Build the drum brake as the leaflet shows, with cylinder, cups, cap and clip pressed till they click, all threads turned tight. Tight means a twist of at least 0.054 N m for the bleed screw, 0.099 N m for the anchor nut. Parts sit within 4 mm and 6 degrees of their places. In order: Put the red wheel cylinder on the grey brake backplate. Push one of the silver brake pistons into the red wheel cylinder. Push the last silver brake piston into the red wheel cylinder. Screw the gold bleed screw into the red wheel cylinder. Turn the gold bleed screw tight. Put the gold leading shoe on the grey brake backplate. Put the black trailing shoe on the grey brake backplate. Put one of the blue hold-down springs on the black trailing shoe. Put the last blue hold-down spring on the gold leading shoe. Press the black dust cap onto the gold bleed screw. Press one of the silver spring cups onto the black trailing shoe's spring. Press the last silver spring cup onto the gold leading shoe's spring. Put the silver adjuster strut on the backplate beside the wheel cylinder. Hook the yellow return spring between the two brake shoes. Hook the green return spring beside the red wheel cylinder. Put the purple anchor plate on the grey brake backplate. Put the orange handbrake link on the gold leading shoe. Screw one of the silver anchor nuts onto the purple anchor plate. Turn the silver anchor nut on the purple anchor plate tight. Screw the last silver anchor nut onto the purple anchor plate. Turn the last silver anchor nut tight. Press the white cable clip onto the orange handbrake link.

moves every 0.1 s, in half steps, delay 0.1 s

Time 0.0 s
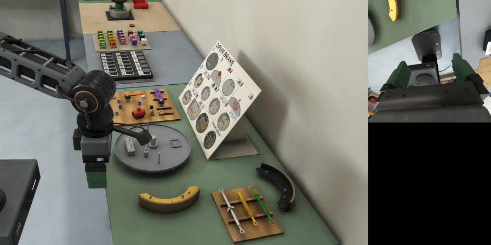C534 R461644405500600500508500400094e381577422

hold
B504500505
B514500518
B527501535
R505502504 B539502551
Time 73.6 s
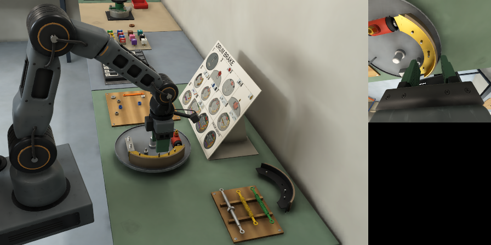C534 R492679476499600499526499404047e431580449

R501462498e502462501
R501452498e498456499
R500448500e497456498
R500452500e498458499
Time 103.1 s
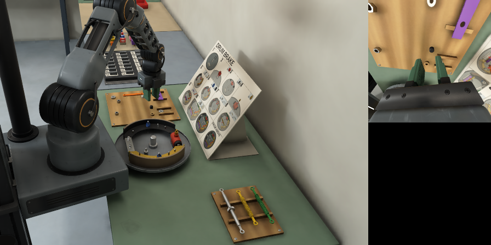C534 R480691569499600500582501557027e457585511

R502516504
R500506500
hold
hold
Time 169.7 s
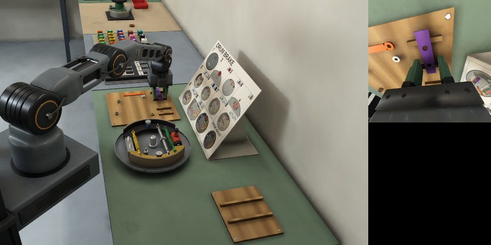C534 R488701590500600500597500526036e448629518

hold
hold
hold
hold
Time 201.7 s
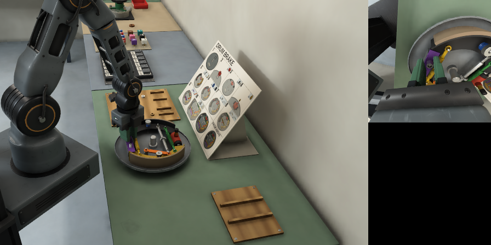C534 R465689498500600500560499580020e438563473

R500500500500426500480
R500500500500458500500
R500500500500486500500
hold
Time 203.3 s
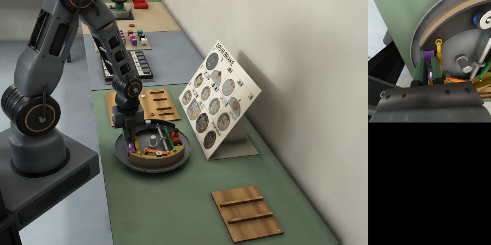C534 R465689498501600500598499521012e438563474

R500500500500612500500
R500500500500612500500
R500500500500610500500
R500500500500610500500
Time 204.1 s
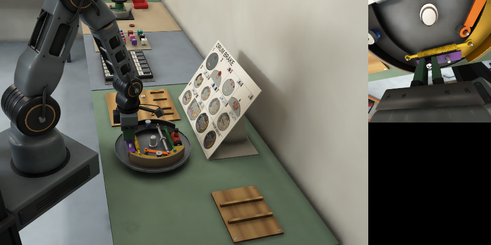C534 R465689498500600500509500400012e438563474

R500500500498612499500
R500500500498610499500
R500500500500610500500
R500500500501612498500
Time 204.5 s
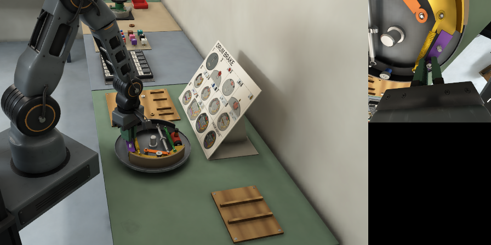C534 R465689498500600500431499428012e438563474

R500500500500612500500
R500500500500610500500
R500500500500608500500
R500500500498594499500
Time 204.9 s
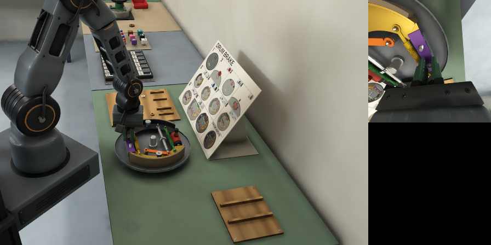C534 R465689498499600500400499505012e438563474

R500500500498574499500
R500500500500542500500
hold
hold
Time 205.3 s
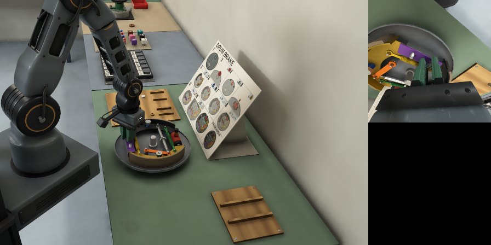C534 R465689498500600500418500557012e438563474

R500500500500500500510
R500500500500500500508
hold
hold
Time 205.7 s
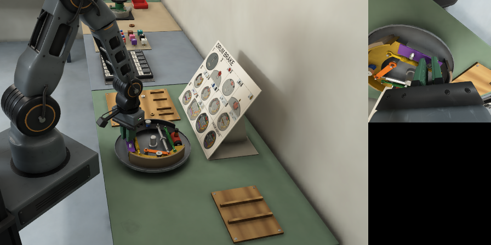C534 R465689498500600500418500558012e438563474

R500500500500494500500
R500500500500468500500
R500500500500440500500
R500500500500414500500
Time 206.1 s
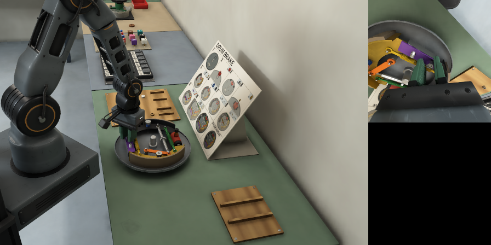C534 R465689498500600500410500543020e438563474

R500500500500398500500
R500500500500392500500
R500500500500390500500
R500500500500388500500
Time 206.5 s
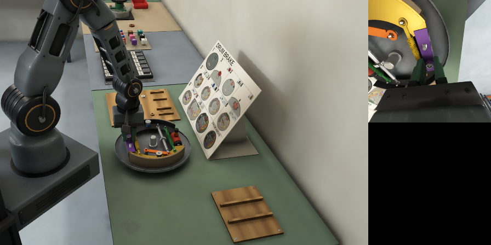C534 R465689498500600500406500467020e438563474

R500500500500390500500
R500500500499390502500
R500500500499388502500
R500500500502388501500
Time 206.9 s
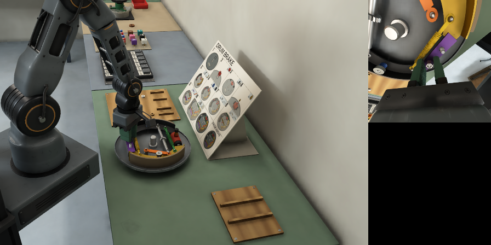C534 R465689498500600499463500407020e438563474

R500500500502388501500
R501500498500390500500
R500500500500390500500
R500500500500388500500
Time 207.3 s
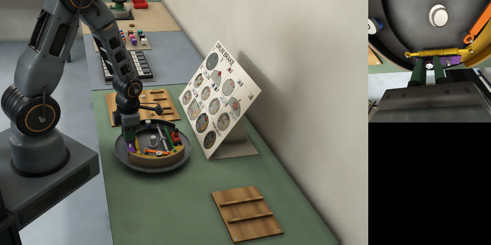C534 R465689498500600500546500411020e438563474

R500500500500390500500
R500500500500390500500
R500500500500390500500
R500500500500390500500
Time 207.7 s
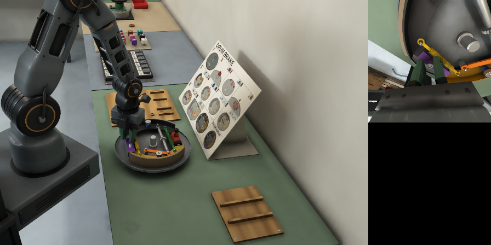C534 R465689498500600500594500465020e438563474

R500500500500388500500
R500500500500390500500
R500500500500390500500
R500500500500388500500
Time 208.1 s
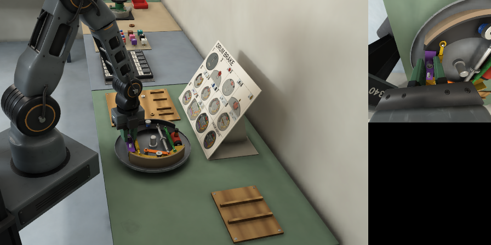C534 R465689498500600500582500557020e438563474

R500500500500392500500
R500500500500406500500
R500500500500426500480
R500500500500458500500
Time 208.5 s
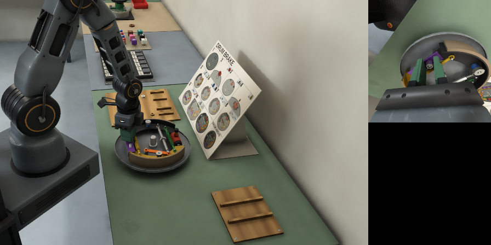C534 R465689498500600500527500596020e438563474

R500500500500486500500
hold
hold
hold
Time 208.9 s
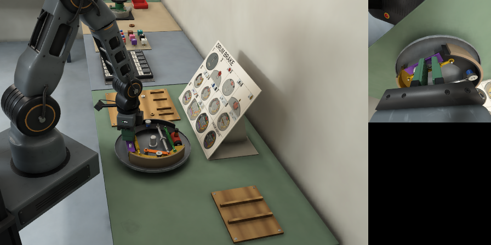C534 R465689498500600500508500600013e438563474

R500500500500506500500
R500500500500530500500
R500500500500560500500
R500500500500586500500
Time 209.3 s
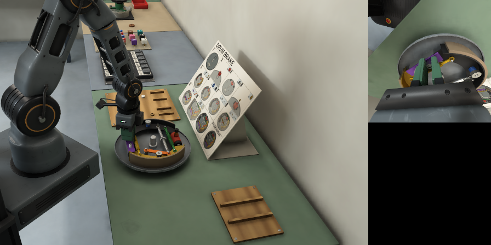C534 R465689498500600500525500597012e438563474

R500500500500602500500
R500500500500610500500
R501500498500612500500
R501500498500610500500
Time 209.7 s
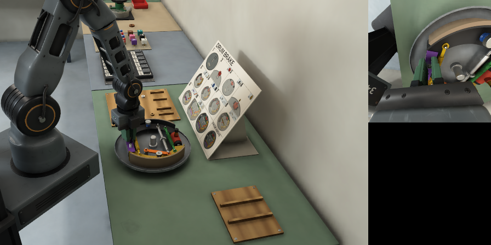C534 R465689498500600500580500560012e439563474

R501500498498610499500
R500500500498610499500
R500500500500612500500
R500500500500612500500
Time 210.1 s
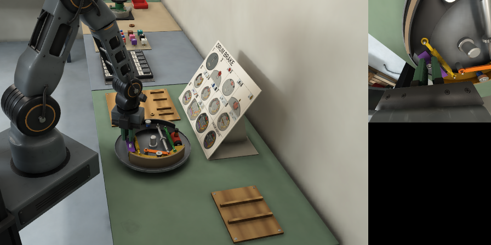C534 R465689498500600500595500469012e438563474

R500500500500610500500
R500500500500610500500
R500500500500612500500
R500500500500612500500
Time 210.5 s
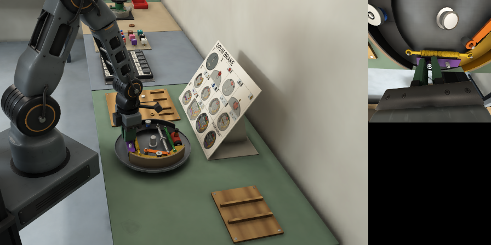C534 R465689498500600500549500413012e439563474

R500500500500610500500
R500500500498610499500
R500500500498610499500
R500500500500610500500
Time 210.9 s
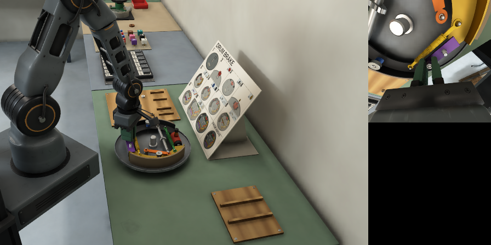C534 R465690498500600500456500410012e439563474

R500500500500612500500
R500500500500612500500
R500500500500610500500
R500500500500612500500
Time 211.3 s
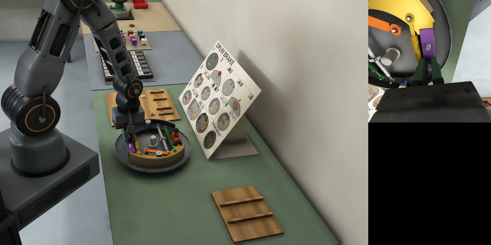C534 R465690498500600500407500463012e439563474

R500500500500610500500
R500500500500594500500
R500500500500574500500
R500500500500542500500
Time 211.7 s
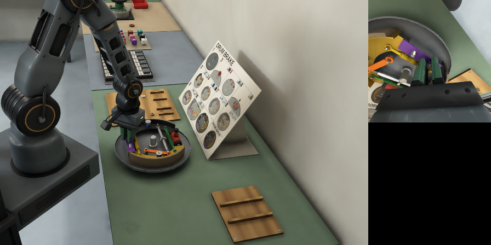C534 R465690498500600501412499547012e439563474

hold
hold
R500500500500500500510
R500500500500500500508
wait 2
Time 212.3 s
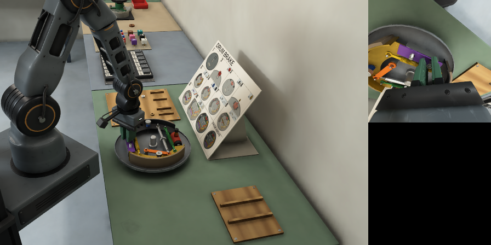C534 R465690498500600501418499557012e439563474

hold
hold
R500500500500496500500
R500500500500470500500
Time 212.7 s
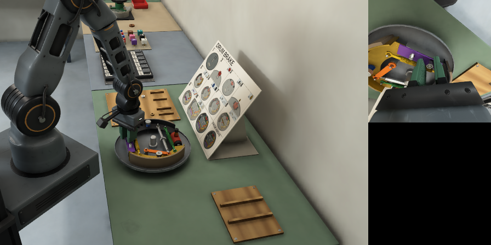C534 R465690498500600501418499557020e439563474

R500500500500440500500
R500500500500414500500
R500500500500396500500
R500500500500390500500
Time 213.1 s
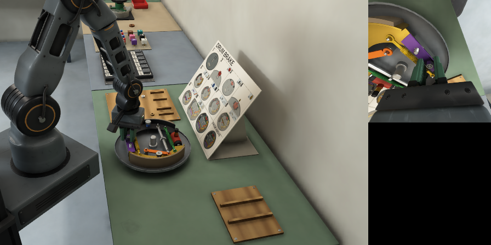C534 R465690498500600500402499519020e439563474

R500500500500390500500
R500500500500390500500
R500500500500390500500
R500500500500390500500
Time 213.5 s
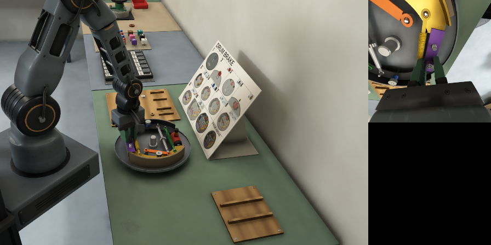C534 R465690498500600500428500431020e439563474

R500498500500388500500
R500498500500388500500
R500500500500388500500
R500500500499390502500
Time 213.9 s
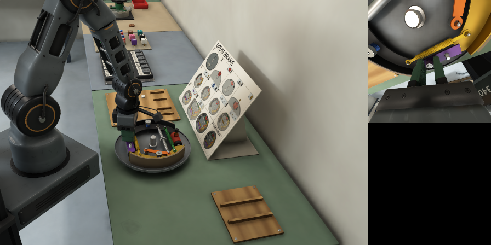C534 R465689498500600500505500400020e438563474

R500500500499390502500
R502500501500390500500
R501500498500390500500
R500500500500388500500
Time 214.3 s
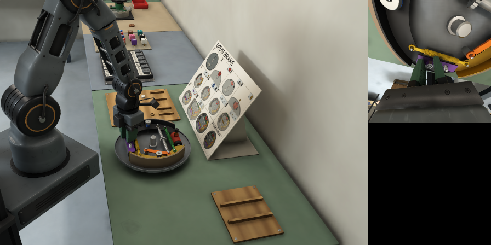C534 R465689498500600500571500429020e439563474

R500500500500388500500
R500500500500390500500
R500500500500390500500
R500500500499388502500
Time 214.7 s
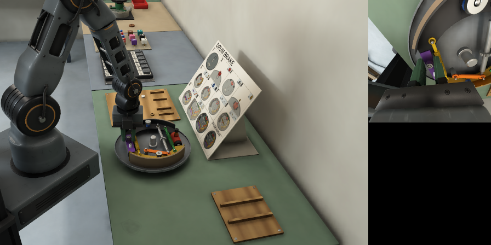C534 R465690498501600500598499517020e439563474

R500500500499388502500
R500500500500390500500
R500500500502392501500
R500500500502404501500
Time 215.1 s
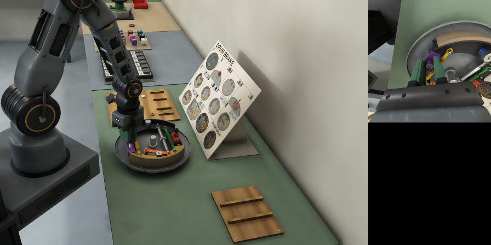C534 R465690498500600500552500586020e439563474

R500500500500426500480
R500500500500458500500
hold
hold
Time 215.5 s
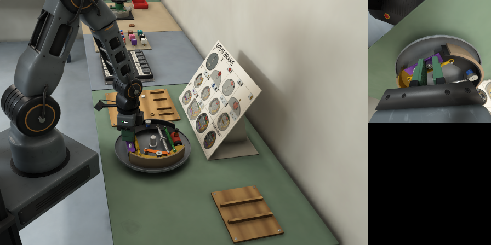C534 R465690498500600500509500600013e439563474

hold
hold
R500500500500504500500
R500500500500530500500
R500500500500560500500
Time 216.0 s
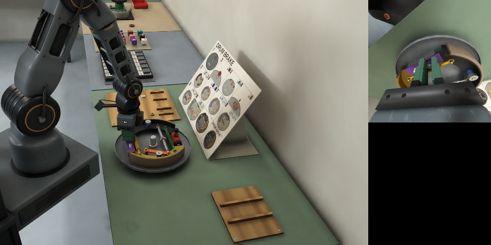C534 R465690498500600500510500600012e439563474

R500500500498584499500
R500500500498602499500
R500500500500608500500
R500500500500608500500
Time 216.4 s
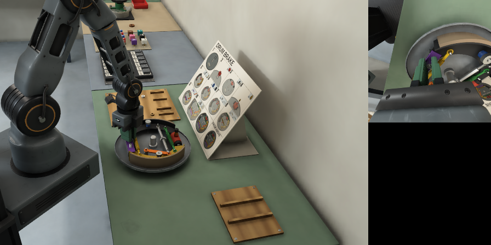C534 R465690498500600500565500576012e439563474

R500500500500610500500
R500500500500610500500
R500500500500610500500
R500500500498610499500
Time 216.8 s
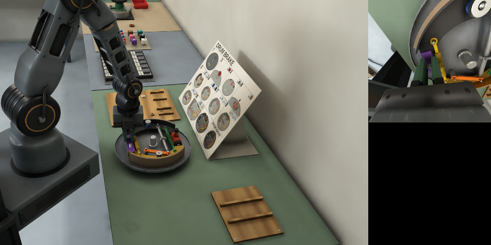C534 R465690498500600500600500502012e439563474

R500500500498608499500
R500500500500608500500
R500500500500610500500
R500500500500610500500
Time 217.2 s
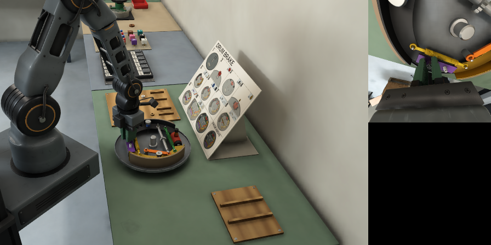C534 R465690498500600500569500427012e439564474

R500500500500610500500
R500500500500610500500
R500500500500610500500
R500500500498610499500
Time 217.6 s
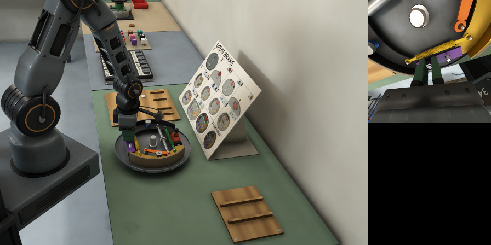C534 R465690498500600500491500400012e439564474

R500500500498610499500
R500500500500606500500
R500500500500594500500
R500500500500576500500
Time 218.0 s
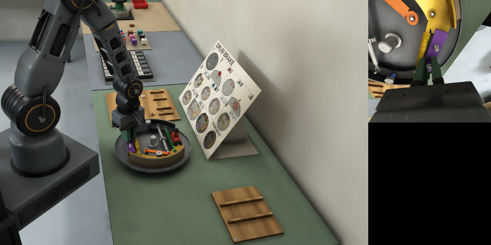C534 R465690498500600500421499439012e439564474

R500500500500544500500
hold
hold
R500500500500502500510
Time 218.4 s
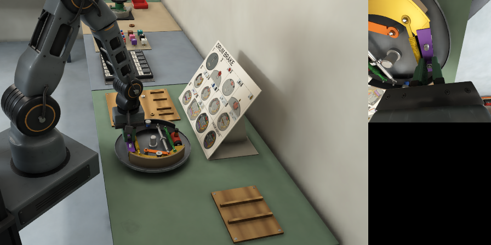C534 R465690498499600500405499470014e439564474

R500500500500502500506
hold
hold
R500496500
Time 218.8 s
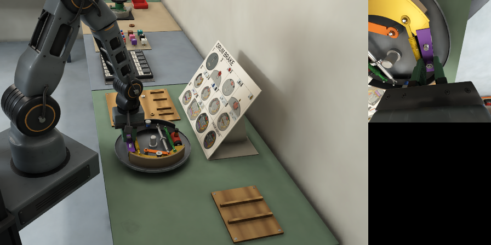C534 R465690498499600500404499471020e439564474

R500480503500498500500
R498464513500490500507
R486464552500466500500
R478474593500442500500
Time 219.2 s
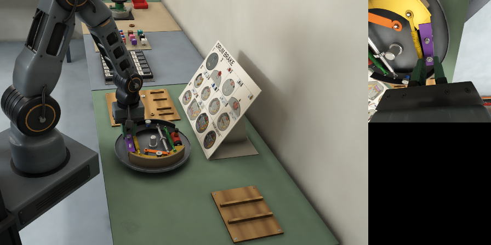C534 R465685500499600500407500464020e436562472

R474488612500430500500
R471500616500426500500
R470508617500424500500
R470512620500424500500
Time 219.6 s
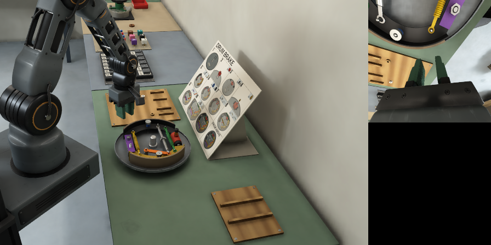C534 R459682525500600499438500421027e432564481

R472516618502424501500
R471518616502424501500
R471522616502426501500
R473526617500426500500
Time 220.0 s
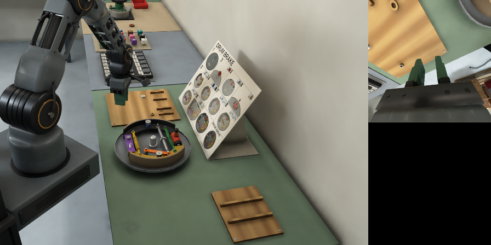C534 R453686551500600500492500400027e431573496

R472530614500426500500
R474536605502432501500
R483540570502454501500
R493538532502478501500
